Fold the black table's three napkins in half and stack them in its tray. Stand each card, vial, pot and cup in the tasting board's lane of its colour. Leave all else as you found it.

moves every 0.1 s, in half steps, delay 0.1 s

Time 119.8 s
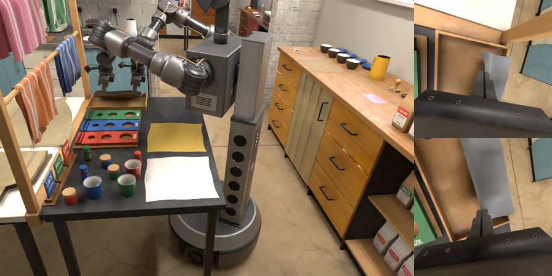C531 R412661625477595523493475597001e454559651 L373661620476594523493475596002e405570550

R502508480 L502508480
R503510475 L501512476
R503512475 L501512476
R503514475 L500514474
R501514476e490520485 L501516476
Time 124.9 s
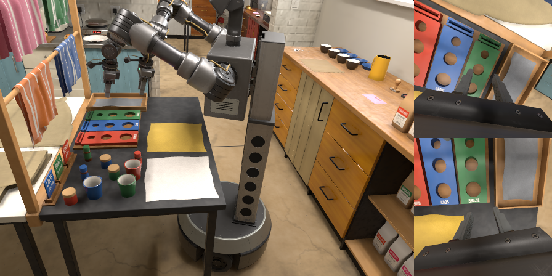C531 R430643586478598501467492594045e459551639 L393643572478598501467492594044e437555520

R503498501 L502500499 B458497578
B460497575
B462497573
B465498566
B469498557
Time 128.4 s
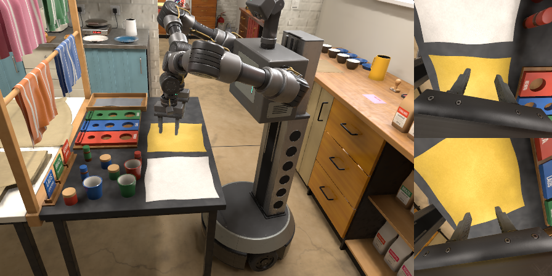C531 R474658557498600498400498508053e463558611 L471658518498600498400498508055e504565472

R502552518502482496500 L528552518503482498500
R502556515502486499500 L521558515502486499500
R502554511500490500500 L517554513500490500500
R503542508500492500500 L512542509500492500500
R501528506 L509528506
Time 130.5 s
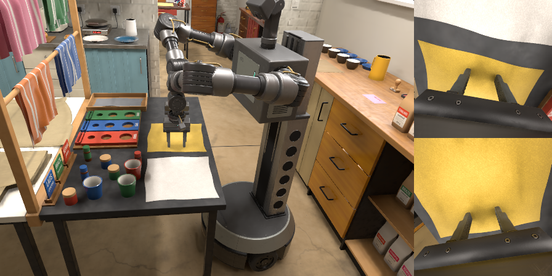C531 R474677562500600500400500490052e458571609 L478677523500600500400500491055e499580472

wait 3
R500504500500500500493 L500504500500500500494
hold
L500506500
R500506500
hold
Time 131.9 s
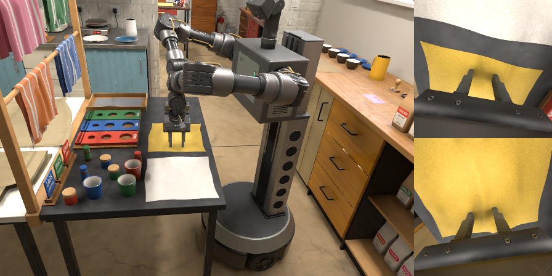C531 R474677562500600500400500490041e458571609 L478677523500600500400500491042e499580472

hold
L499506498
hold
R498504501502500499492 L499506498500500500492
hold
R498506501
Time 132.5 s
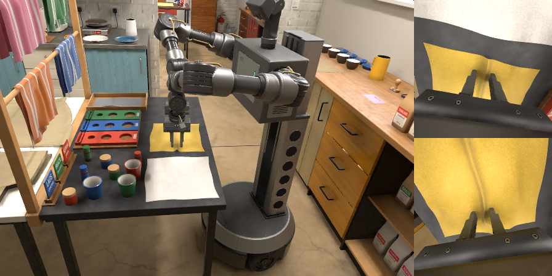C531 R474677562500600500400500490027e458571609 L478677523500600500400500491028e499580472

hold
R500506500500500500493 L499504498500500500493
hold
L499506498
hold
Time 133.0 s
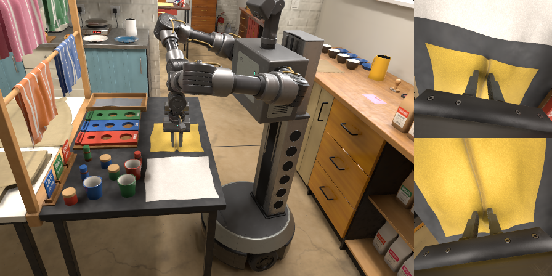C531 R474677562500600500400500490020e458571609 L478677523500600500400500491021e499580472

R498504501500500500493 L499506498500498500492
hold
R498506501
hold
R498506501500500500494 L500506500499500498495
hold
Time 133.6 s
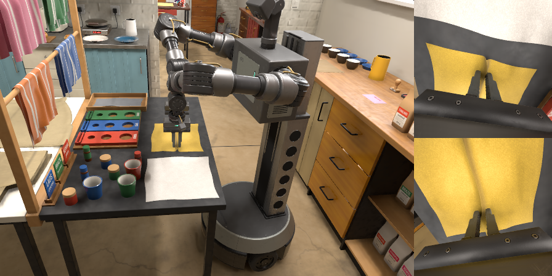C531 R474677562500600500400500490014e458571609 L478677523500600500400500490013e499580472

hold
hold
R498504501502500499495 L500506500500500500495
hold
R500506500
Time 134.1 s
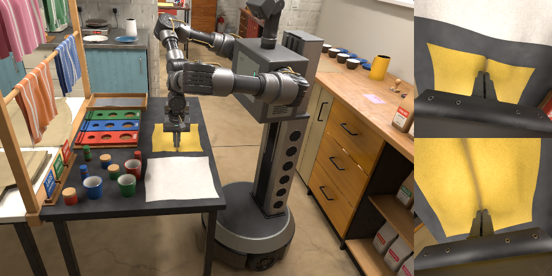C531 R474677562500600500400500490001e458571609 L478677523500600500401500490002e499580472

hold
L500504500
hold
L500506500
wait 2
R501496502 L500496500
R501486502499500498500 L500486500
R500470500 L500470500
R500456500 L502456499
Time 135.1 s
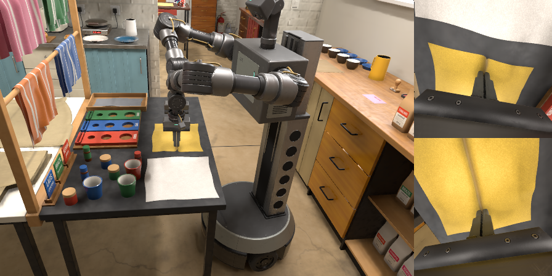C531 R474675562500600500400500490001e458571610 L478675523500600500401500490002e499579472

R501446502 L502446499
R501442502 L502442499
R500442500 L500442500
R500442500 L499442498500502500500
R500442500501502502500 L497442499
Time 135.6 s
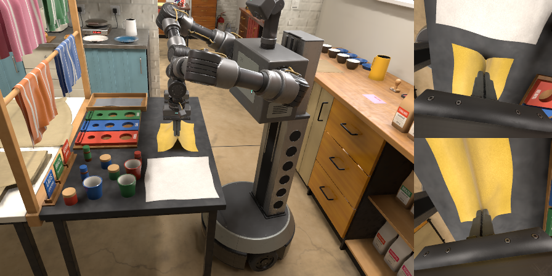C531 R474661562501600499400500490001e461561614 L478661523500600500400500490002e502570471

R498446501e519456512 L496446500500502500500e517458501
R496456500499506503500e517464513 L488454500499506503500e513462506
R491464501499510503500 L478464499499510503500
R488474503498514504500 L469474500498514504500
R483482503499518506500 L460482499497518507500
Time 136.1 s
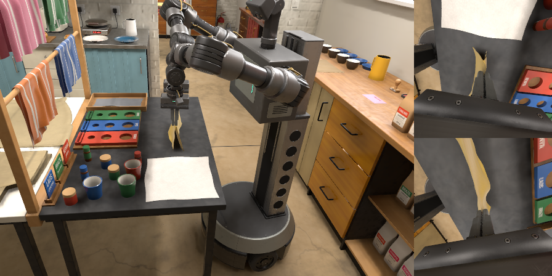C531 R473649562498600499400498496001e465552617 L475649522498600500400498496002e505561472

R482488502498520508500 L456488501498520508500
R481490500498522508500 L453490501496520509500
R483490499498522508500 L453492501496520509500
R483492499498522508500 L452492502496522509500
R481492500498520508500 L453490504496522509500
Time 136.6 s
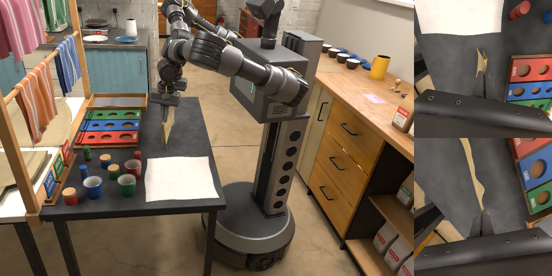C531 R469646562492600498401492514001e466549619 L463646523492600498401492513002e504559476

R481492500498520508500 L453490504496522509500
R483490499498522508500 L453492504498520508500
R482490497496522509500 L453492504498522508500
R482490497496522509500 L454492505496522509500
R482492497498522508500 L454490505496522509500e498492523
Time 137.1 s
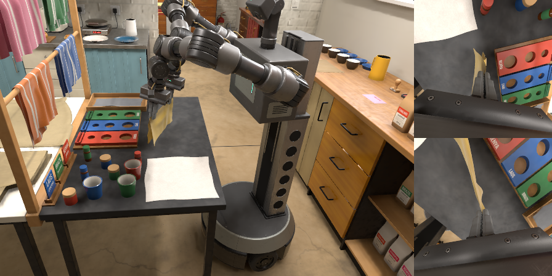C531 R464644561484599497406486532001e467548618 L451644524485599499406486532002e503558481

R482490497498522508500 L454490505496520509500e496492524
R481490496498520508500 L455490507496520509500
R481490496498522508500 L455492507496522509500
R481492496498522508500 L455492507496522509500
R480492494498522508500 L455490507498522508500
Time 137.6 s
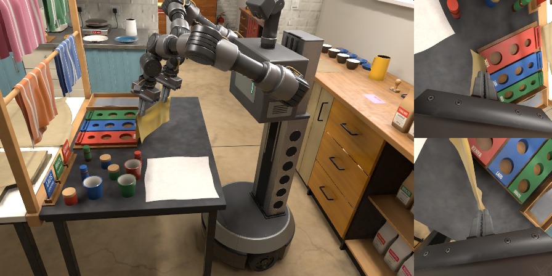C531 R459641560477597499416480550001e468547616 L440641526477597499416481550002e502557487

R480490494498522508500 L455490507498522508500
R480490494498522508500e510492486 L456492509496520509500
R480490494496520509500e510492486 L456492509496520509500
R482492494497518507500e509494488 L460492508496518509500
R485492495497516507500 L465492508498518508500
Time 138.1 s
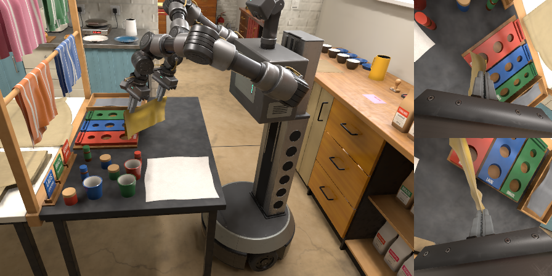C531 R453639558470595501428476565001e470546612 L429639528471596502428477565002e500559493

R488496496498512504500 L475496506499512506500
R493496497499508503500 L485496502499508503500
R497498499 L493498500
hold
hold
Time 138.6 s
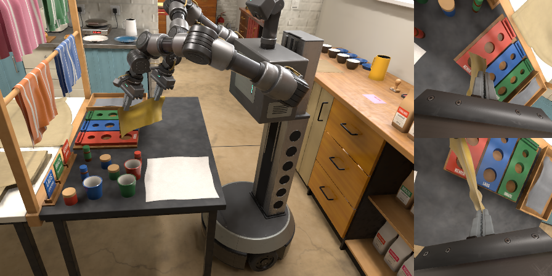C531 R451638558467594503434475571001e471545610 L424638529468595504434475571002e499559495

hold
B500500499
B504500493
B510500482
B517500469
R496504505 L495504503 B523499457
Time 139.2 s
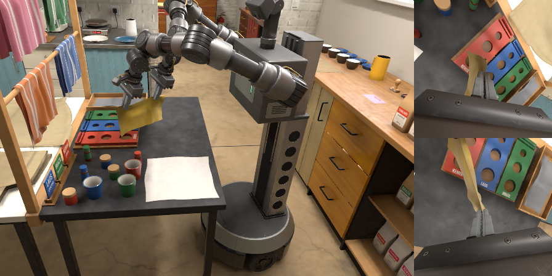C531 R449638560467594504436475572001e470545612 L422638532468595505436475572002e496559497

L495504503498500501500 B529499446
L498502504 B534498437
R502500503 B538498430
R502500503 L499500503 B540497425
R500502504500502500500 B541497423
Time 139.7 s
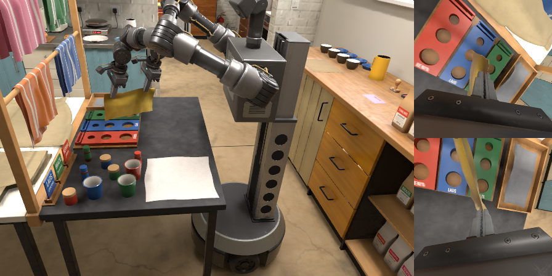C531 R433638585469594510452475584001e465545631 L400638563469595511452475584002e466560513

B542497423
R504500502 B541497427
B538497430
B535498435
B529498447
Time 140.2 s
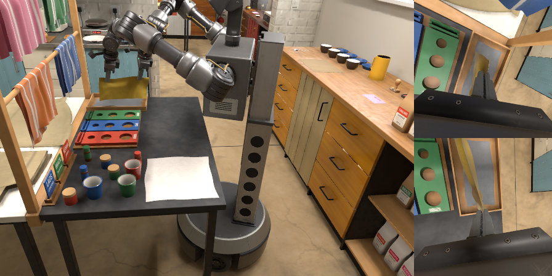C531 R420638623473594519478475594001e464545658 L383638611474595519478475594002e432560545

L502498496 B525499455
B518499467
R504498495502498499500 L500498493 B512499479
B505499491
R503498493 L500498493
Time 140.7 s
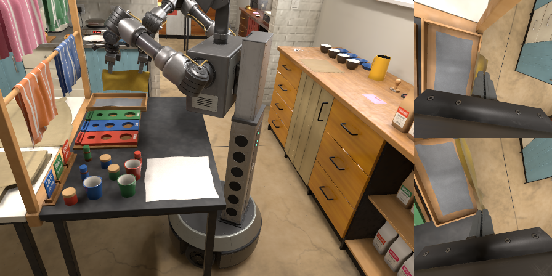C531 R418638644476594522492475596001e466545672 L379638638477595523492475597002e418560565

L500498493
hold
hold
R499500503500500500500 L499500503500500500500 B500500500
R500500500 L500500500
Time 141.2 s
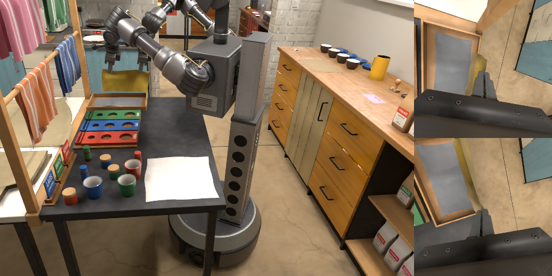C531 R418638643476594523492474596001e466545672 L379638637477595523492475596002e418559564

hold
hold
hold
hold
hold
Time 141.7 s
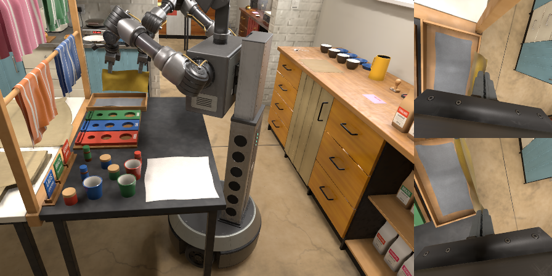C531 R417638643476594523492474596001e466545672 L379638637477595523492475596002e417559564

hold
hold
hold
hold
hold
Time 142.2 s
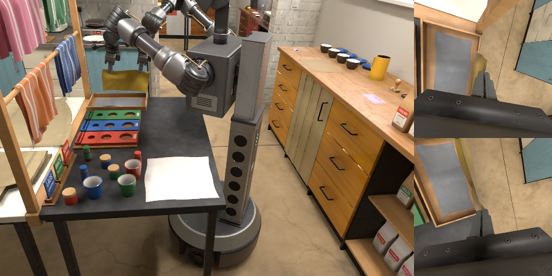C531 R417638643476594523491474596001e466545672 L379638637477595523492475596002e417559564

hold
hold
hold
hold
hold
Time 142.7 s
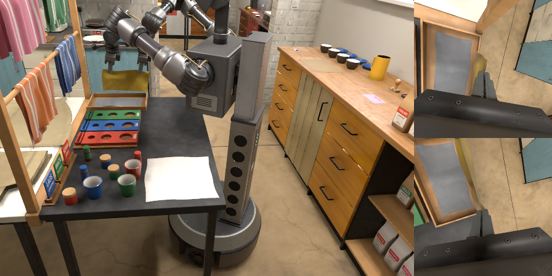C531 R417638643476594523491474596001e466545672 L379638637477595523492475596002e417559564

hold
hold
hold
hold
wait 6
R498500504 L498500504
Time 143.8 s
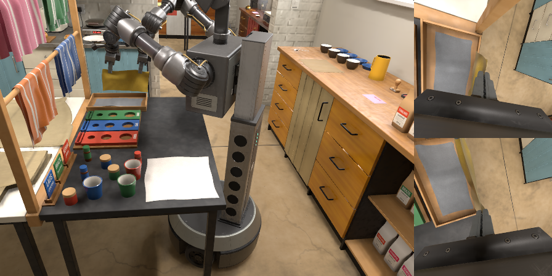C531 R417638643476594523491474596001e466545672 L379638637477595523492475596002e417559564

R495500510499502498500 L495500510
R490502518 L490502518
R486502523 L484502524
R484502527 L482504528
R482502528 L481502531
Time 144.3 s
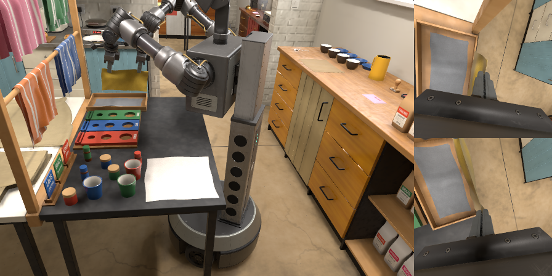C531 R415639647477595523492475596001e466546674 L376638641477595523492475596002e419561568

R482506528500502500500 L481506531
R484510524 L484510527
R487518517 L487518517
R491524508 L491526508
R494530499 L494530501501502502500
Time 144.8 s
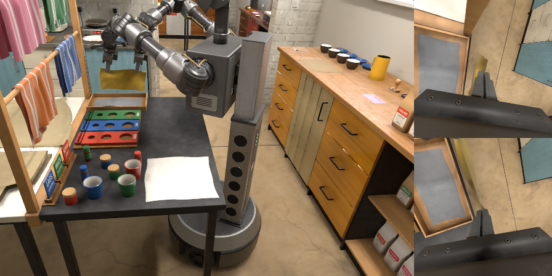C531 R411642653477595523493475597001e465549677 L372641647477595523492475596002e422568578

R496530493 L495530496
R498526485 L498526485
R500520477 L500520477
R500514469 L500514469
R502510466 L499510465
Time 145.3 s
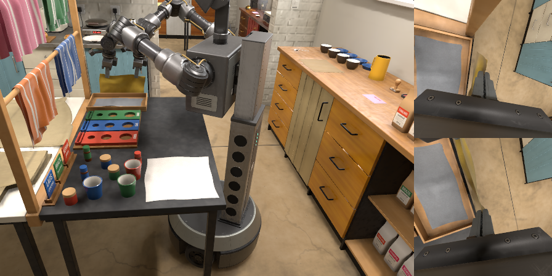C531 R410648649477595523493475597001e461554675 L372648644477594523493474596002e419571575

R501510464 L500508462
R501510464 L501510464
R501510464 L499510465
R501510464 L499512465
R500512467e489504467 L499512465
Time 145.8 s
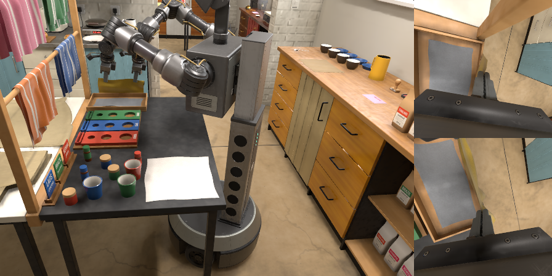C531 R410651640477595523493475597001e458556668 L372651635477594523493474596002e414569565

R500516467 L500516467
R502518468 L502518468
R503522467 L502522468
R503522470 L503522470
R503522470 L503522470
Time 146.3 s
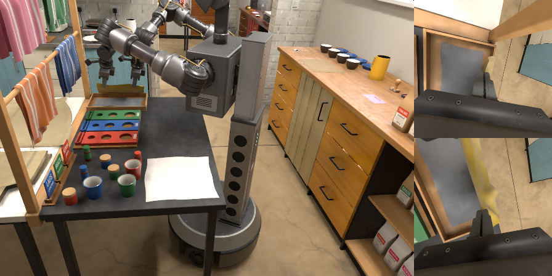C531 R410655632477595523493475597001e455558661 L372655627477594523493474596002e409569556

R504520472 L503520470e491500478
R503520470 L503520470
R503518470 L502520468
R503518467 L502520468
R502518466 L502518466
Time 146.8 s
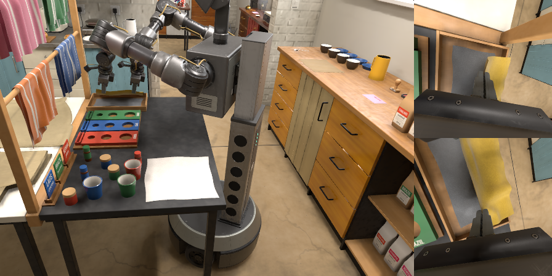C531 R411661624477595523493475597001e452562655 L372661619477594523493474596002e406570549

R503516467 L503516467
R503516467 L503516467
R503518470 L503518470
R503524475 L502524473
R502528477 L502528477
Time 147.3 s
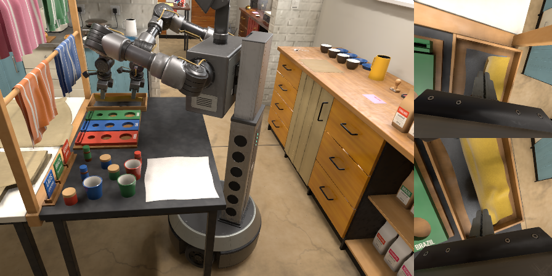C531 R412665616477595523493475597001e449566647 L373665611477594523493474596002e404572542

R503528482 L500528481
R502524485 L500524486
R503518489 L501518490
R500510493 L500510493
R501504497
